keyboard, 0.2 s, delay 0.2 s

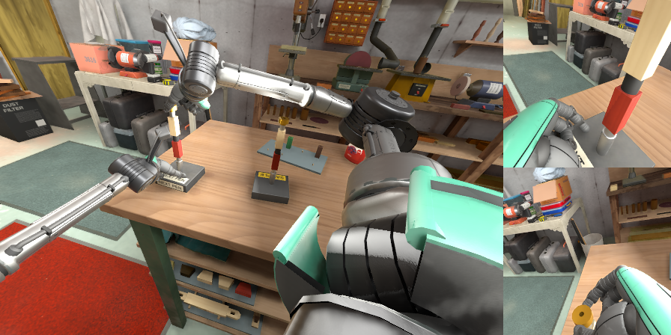R -196 161 501, -73 64 24, 33 2 94, 11, tips 14 30 124, 15 66 125, 6 45 63, -10 43 56, -22 42 51. L -213 364 486, 42 69 59, 81 0 -59, 37, tips 17 -10 125, 16 -82 125, 6 -43 71, -10 -41 63, -21 -39 57. Base. Head -52 30. Camera 1321, 5 56 83, 100 -9 0

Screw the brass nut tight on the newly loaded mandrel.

R> f1 e2 x11 thumb 2 0 0 L> z3
